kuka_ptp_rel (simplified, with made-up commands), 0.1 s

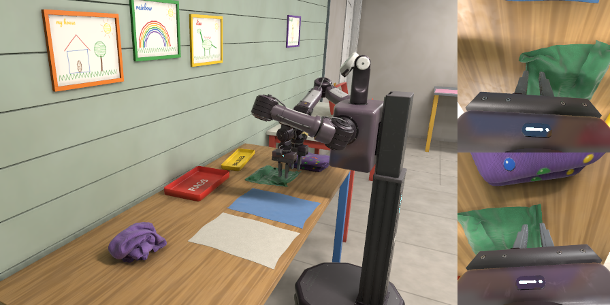R joints 113 30 -114 127 -69 9 94, 350 -91 826, 0 1 -100, -100 1 0, 24. L joints 111 22 -111 121 -69 9 97, 360 45 825, 0 -1 -100, 100 0 0, 22. Torso joints 611. Base. Camera -280 1641 1486, 49 -82 -31, -86 -51 0

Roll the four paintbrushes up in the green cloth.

R: PTP_REL {A1 -1.03, A2 -0.20, A3 -0.66, A4 -0.22, A5 0.49, A6 -1.33, A7 -0.16}
L: PTP_REL {A1 -0.88, A2 -0.61, A3 -0.59, A4 -0.55, A5 0.28, A6 -0.75, A7 0.09}
